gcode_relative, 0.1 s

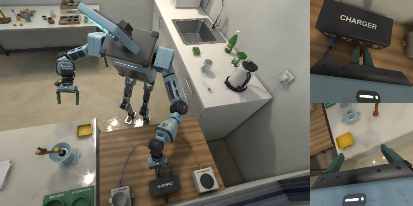R 498 -297 154, 68 20 -70, 29 -96 1, 110. L 717 434 41, 55 32 -77, 51 -86 1, 11. Base. Camera 889 389 1044, -55 -12 -82, -30 95 7

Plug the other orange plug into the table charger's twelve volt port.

T2 G91 G1 X2.6 Y2.2 Z0.1 A0.0 B0.0 C0.0 S0.0
M100 (base) -0.3 -0.1 0.0
